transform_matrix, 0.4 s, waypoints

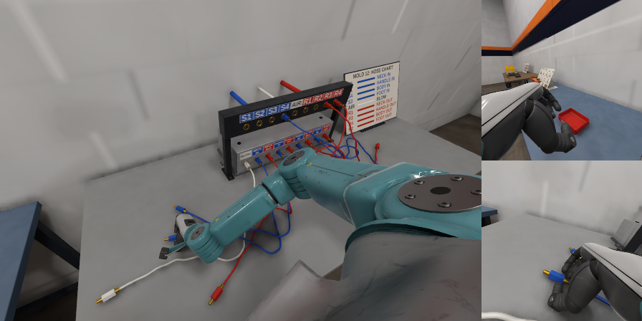R 479 -112 828, 28 37 -88, 87 -48 8, 14, tips 17 26 106, 17 67 108, 6 43 74. L 394 475 1063, 67 -21 -71, -52 -81 -25, 17, tips 17 -25 106, 17 -70 107, 6 -44 74. Base. Head -42 42. Camera 106 -56 1448, 55 -50 -67, -67 -74 0
right matrix: 0.399 0.872 0.285 0.479 0.793 -0.484 0.370 -0.112 0.460 0.078 -0.884 0.828; gripper: 0.014; thumb: 0.017 0.026 0.106; index: 0.017 0.067 0.108; middle: 0.006 0.043 0.074
left matrix: 0.521 -0.523 0.674 0.394 -0.541 -0.813 -0.213 0.475 0.660 -0.254 -0.707 1.063; gripper: 0.017; thumb: 0.017 -0.025 0.106; index: 0.017 -0.070 0.107; middle: 0.006 -0.044 0.074
base: 0.000 0.000 0.000
head: -0.731 0.734

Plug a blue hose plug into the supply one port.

right matrix: 0.392 0.875 0.285 0.480 0.794 -0.478 0.376 -0.108 0.465 0.079 -0.882 0.818; middle: 0.006 0.043 0.075
left matrix: 0.521 -0.523 0.675 0.394 -0.542 -0.813 -0.211 0.476 0.659 -0.256 -0.707 1.063; thumb: 0.017 -0.024 0.106; index: 0.017 -0.070 0.108; middle: 0.006 -0.043 0.073
base: 0.000 -0.001 0.000
head: -0.728 0.734
